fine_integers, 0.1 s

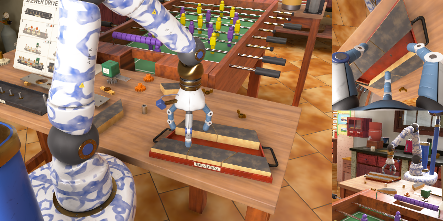R 336 -194 76, -3 -1 -100, 97 25 -4, 97, tips 0 -57 147, 49 28 146, -49 29 147. Base. Camera -390 -392 627, 79 29 -54, 34 -94 -1
33596,-19373,7578,-19119,-24683,486,9724,0,-5654,14683,4890,2824,14633,-4914,2859,14670,0,0,0

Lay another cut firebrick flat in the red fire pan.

34940,-12810,8458,-16294,-26583,367,9706,0,-5644,14687,4854,2815,14634,-4963,2794,14681,-2,-5,-2
